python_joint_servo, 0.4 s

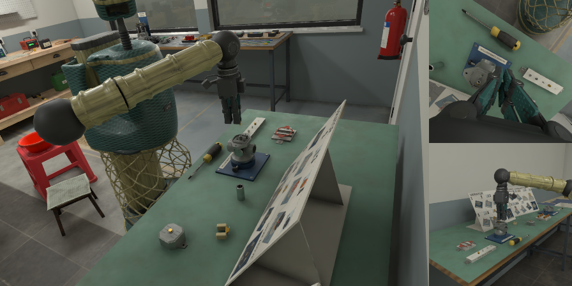R joints 115 53 84 111 -70 -98 -131, 655 -225 153, -1 1 -100, -17 98 1, 5. Torso joints 466. Camera 1047 -978 574, -46 73 -51, 88 46 -13
arm.servo_j([2.008, 0.920, 1.472, 1.937, -1.222, -1.709, -2.287])
arm.gripper.move(0.005)
torso.move(0.466)

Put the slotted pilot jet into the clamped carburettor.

arm.servo_j([2.003, 0.987, 1.457, 1.938, -1.255, -1.728, -2.418])
arm.gripper.move(0.000)
